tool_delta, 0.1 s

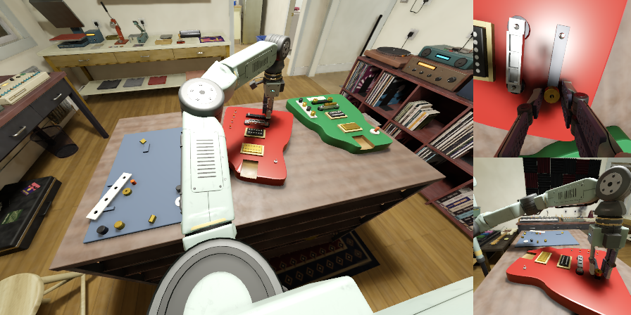R 140 389 623, 4 100 3, 2 -3 100, 30. Base. Head -14 48. Camera 466, 0 74 67, 100 0 0

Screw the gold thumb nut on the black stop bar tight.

R501500500500501444500 E500500
